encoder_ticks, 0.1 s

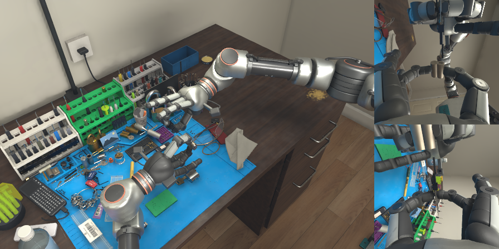R joints 77 22 -73 70 135 -51 -65, 703 42 949, 1 95 -30, 1 30 95, 2, tips 0 -13 129, 23 78 145, 0 6 130, -23 85 143. L joints 43 28 -51 75 -34 57 -102, 612 27 943, 1 -99 11, -12 11 99, 19, tips 0 21 128, 23 -77 145, 0 -16 131, -23 -77 145. Torso joints 600. Base. Camera 210 385 1555, 54 -46 -71, -67 -74 -2
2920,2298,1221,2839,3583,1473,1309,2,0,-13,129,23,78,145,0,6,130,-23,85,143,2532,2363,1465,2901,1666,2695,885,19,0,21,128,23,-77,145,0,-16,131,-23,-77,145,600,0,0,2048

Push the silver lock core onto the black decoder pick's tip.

2919,2300,1220,2844,3582,1476,1310,0,0,-6,125,23,79,145,0,-8,119,-23,89,140,2532,2362,1465,2900,1665,2695,883,5,0,13,124,23,-78,145,0,0,121,-23,-78,145,600,0,0,2048
